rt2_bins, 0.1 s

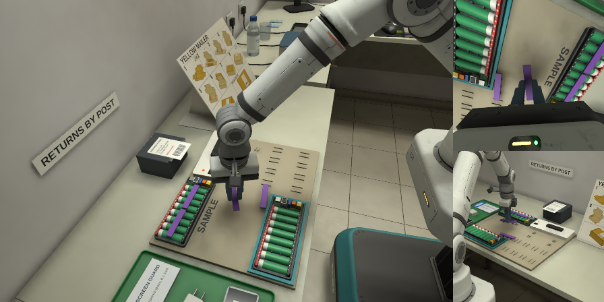R 635 187 819, 2 1 -100, 94 33 2, 15. Base. Camera 515 664 1408, 20 -72 -66, -97 -23 -5

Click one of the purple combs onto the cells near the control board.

0 109 132 129 129 125 112 237 128 128 128
